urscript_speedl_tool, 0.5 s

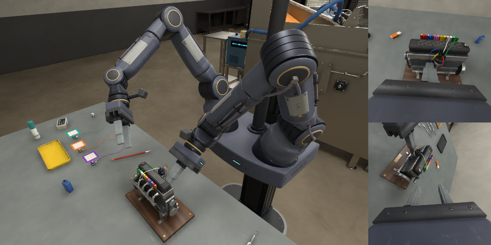R -200 397 519, 19 62 -76, -11 -76 -64, 45. L -66 505 454, -63 58 -52, -64 0 77, 0. Base. Camera 1461, -2 54 84, 100 3 0

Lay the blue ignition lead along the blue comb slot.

speedl(in_tool([0.000, 0.000, 0.000, 0.00, 0.00, 0.00]), a=5) # right
rq_move(150) # right
speedl(in_tool([-0.007, -0.018, -0.020, -0.14, 0.00, 0.35]), a=5) # left
rq_move(255) # left
set_base([0.000, 0.000, 0.000])
